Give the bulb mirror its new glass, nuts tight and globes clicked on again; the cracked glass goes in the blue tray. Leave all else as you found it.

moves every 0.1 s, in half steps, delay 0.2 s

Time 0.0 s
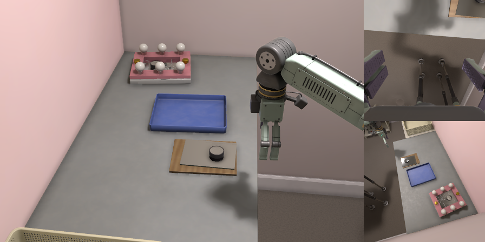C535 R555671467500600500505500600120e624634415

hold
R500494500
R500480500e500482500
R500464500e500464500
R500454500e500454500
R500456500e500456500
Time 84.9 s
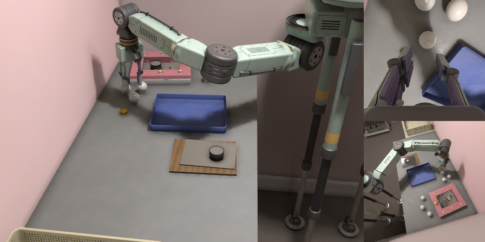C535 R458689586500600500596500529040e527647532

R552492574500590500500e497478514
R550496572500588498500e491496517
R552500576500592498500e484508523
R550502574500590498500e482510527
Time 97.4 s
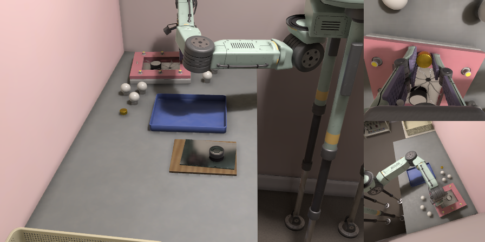C535 R502701650500600500523500403025e513654561

R498500500500390500500e502484500
R498500500500390500500
R498498500500388500500e502482502
R498498500500390498500e502482502
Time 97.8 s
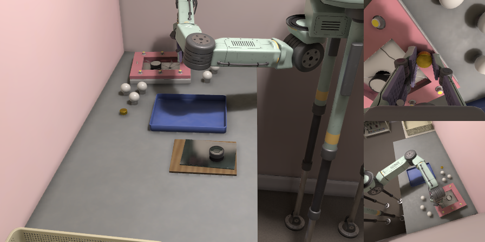C535 R502701650500600500586500449025e514651561

R498498500500390498500
R498498500500388498500e504480498
R498498500500390498500
R498498500500388498500e504480500
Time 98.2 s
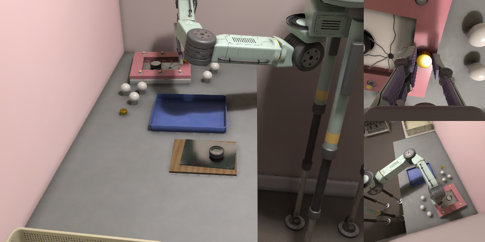C535 R502701650500600500596500529025e514647560

R498498500500390498500
R498498500500390500500e506476498
R498498498500392500500
R498498498500392500500e508472497
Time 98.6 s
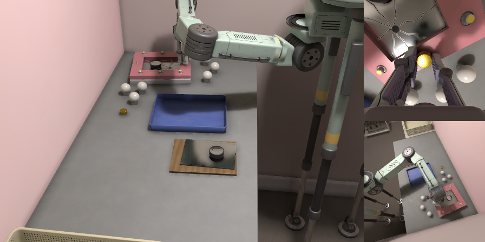C535 R502701650501600500534500594025e515642560

R498498498500392500500
R498498500500388500500e508470499
R500498500500390500500
R500498500500392500500e510470501
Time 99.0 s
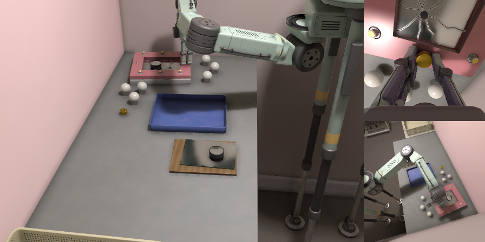C535 R502701650501600500454500589025e517636560

R500498498500390500500
R498498498500416500500
R500498500500458500500
Re504488502
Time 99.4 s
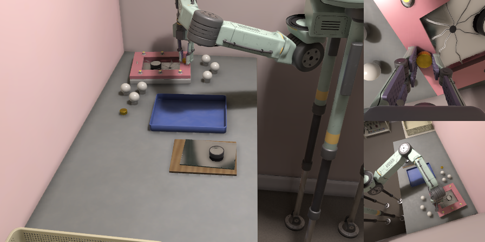C535 R502701650500600501404500529025e518631561

hold
hold
R500498500500500500510
R500498500500500500508
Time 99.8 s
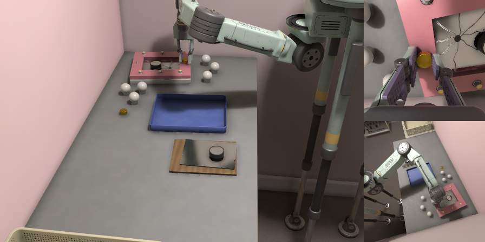C535 R502701650500600501402500519025e519629561

hold
hold
R500502500500526500500
R500500500500568500500
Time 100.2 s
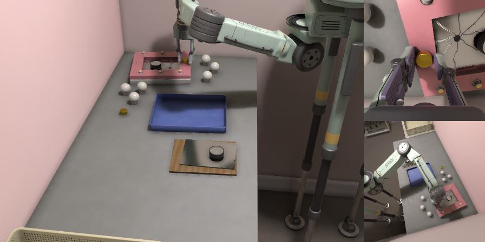C535 R502701650500600501402500519034e519629561

R500500498500598500500e490530495
R500500500500608500500
R500502500500612502500e492526497
R500502500500608502500
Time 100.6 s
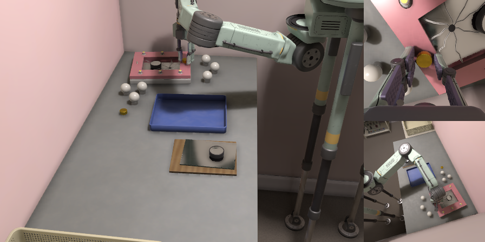C535 R502701649500600501426500567033e517636560

R500500500500610500500e494522500
R500500500500610500500
R500500500500610500500e494524500
R500500500500610500500
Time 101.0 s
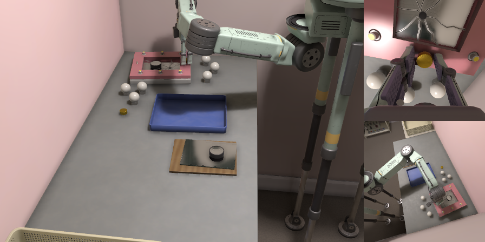C535 R502701650501600501498499600033e516641560

R500500500500608500500e496518502
R500500500500608502500
R500500500500608502500e496518502
R500500500500608500500
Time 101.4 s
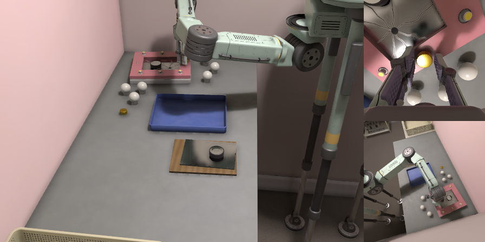C535 R501701649501600500572499569033e515646560

R500500500500610500500e498514500
R500502500500612500500
R500500500500610502500e498512502
R500500500500608500500
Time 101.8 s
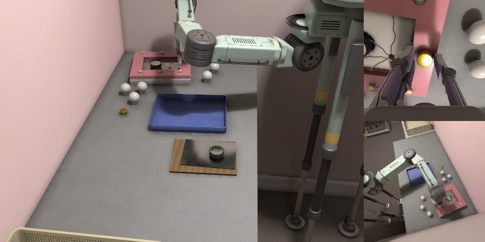C535 R502701649500600500600500494033e514649560

R500500500500610500500e498512502
R500500500500608500500
R500500500500610502500
R500500502500612500500e498514504
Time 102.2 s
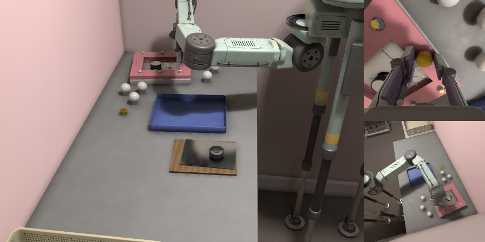C535 R501701649500600500564500423033e513652561

R500500500500608500500
R500500500500610500500e500506498
R500500500502610500500
R500500500500608500500e500508498
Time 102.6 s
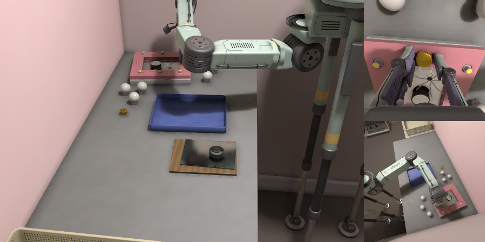C535 R502701649500600500487500401033e513655561

R500500500500610502500
R500500500500610502500e498508502
R500500500500584500500
R502502500500542500500
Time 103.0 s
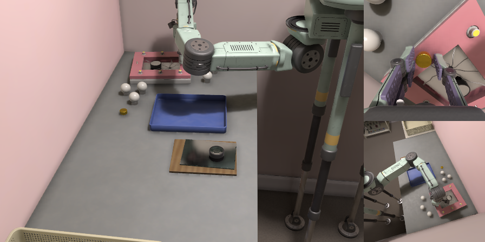C535 R501701649500600500418500442033e513657561

hold
hold
R500498500500498500481
hold
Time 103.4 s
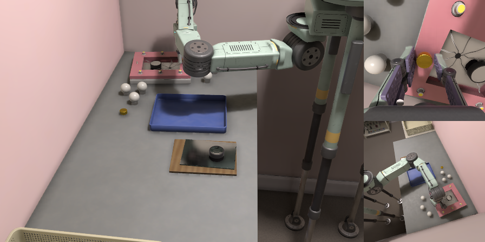C535 R502701649500600500405500468033e513658561

R498500500500500500500
hold
hold
hold
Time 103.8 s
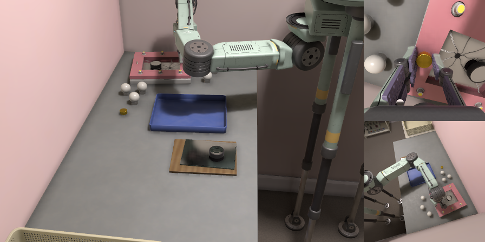C535 R502701649500600500405500467026e513658561

hold
hold
R500500500500476500500
R500500500500432500500e502492498
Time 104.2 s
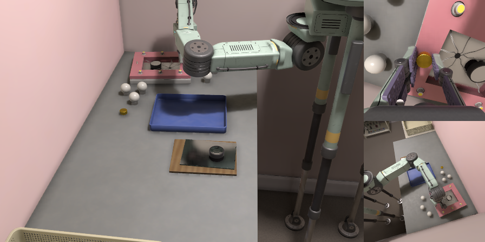C535 R502701649500600500405500467025e513658561

R500500500500402500500
R500500500500390500500e500488498
R500500500500388500500
R498500500500390500500e502486496
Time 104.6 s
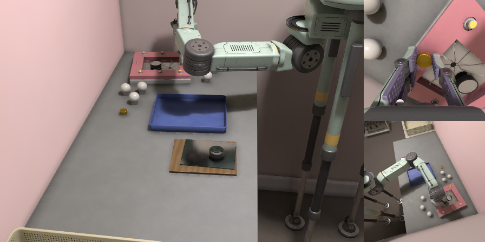C535 R502701649500600500435500424025e513656561

R498500500500392500500
R498500500500390500500e502486496
R498500500500390500500
R498500500500392500500e502484496
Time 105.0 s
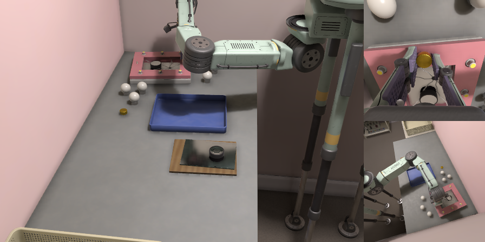C535 R502701650500600500512500401025e513654561

R498500500500392500500
R498500500500388500500
R498500500500388500500e502484498
R498498500500388498500
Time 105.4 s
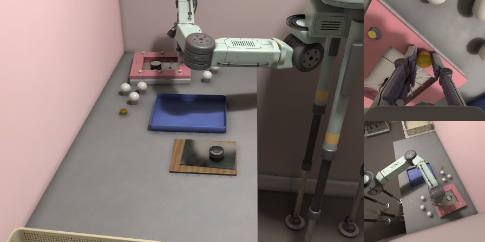C535 R502701650500600500580500440025e514651561

R498498498500390498500e504478496
R498498498500392500500
R498498498500390498500
R498498498500390498500e504480498
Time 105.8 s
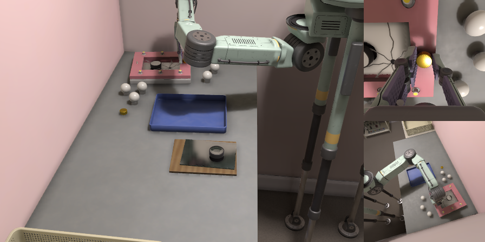C535 R502701650500600500598500519025e514647560

R498498498500390498500
R500498498500392498500e506474498
R500498498500392498500
R500498498500390498500
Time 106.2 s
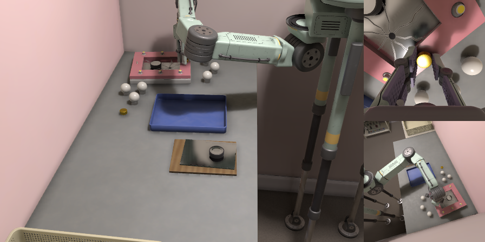C535 R502701650500600500561500579025e515644560

R500498498500388498500e506476500
R500498498500392498500
R500498498500390500500e508470501
R500498500500390500500
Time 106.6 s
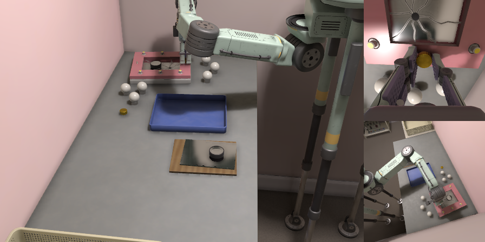C535 R502701650500600500474500597025e516638560

R500498500500392500500e510470503
R500498500500392500500
R500498500500414500500e508476503
R500498500500458500500
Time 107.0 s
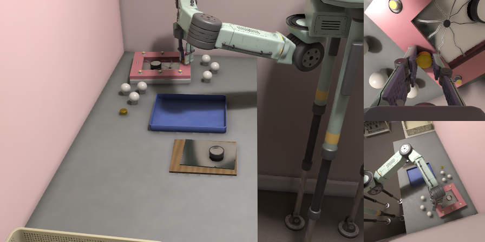C535 R502701650500600500412500547025e518632561

hold
hold
hold
hold
